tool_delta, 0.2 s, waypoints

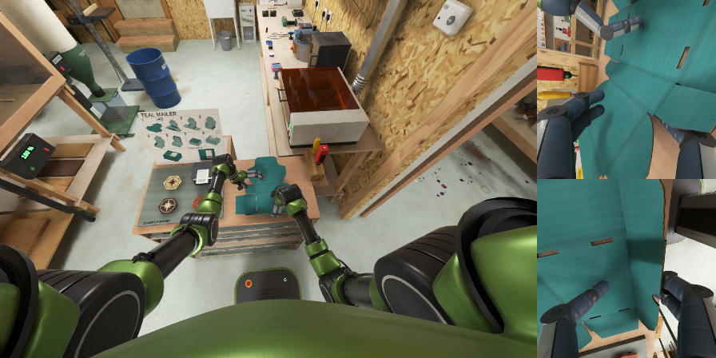R 25 857 356, -26 95 -15, 2 -15 -99, 52, tips 0 -33 144, 12 36 146, -12 36 147. L -55 835 498, 85 53 7, -51 84 -18, 61, tips 0 41 145, 12 -38 146, -12 -38 147. Base. Camera 1761, 0 85 53, 100 0 0

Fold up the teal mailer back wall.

R503503511497501501509t500490503i500500500m500498500 L502502501500502510494t500496500i500503500m500503500 B500500500
